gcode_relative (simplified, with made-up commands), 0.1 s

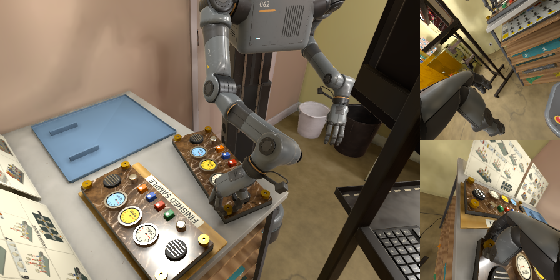R 603 -316 929, -1 0 -100, -14 -99 0, 18, tips 14 28 123, 25 60 124, 6 66 125, -14 43 56. L 252 250 842, 0 0 -100, -87 50 0, 80, tips 17 2 123, 28 -94 124, 6 -95 125, -17 -96 121. Base. Camera 1065 -492 1533, -77 20 -60, 24 97 1

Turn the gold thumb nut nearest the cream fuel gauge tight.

T1 G91 G1 X-0.6 Y-0.2 Z3.2 A0.0 B0.0 C0.0 S20.0
T1 M100 (thumb) 0.4 -1.3 0.2
T1 M100 (index) 0.0 1.4 0.4
T2 G91 G1 X0.0 Y0.0 Z0.0 A0.0 B0.0 C0.0 S80.2
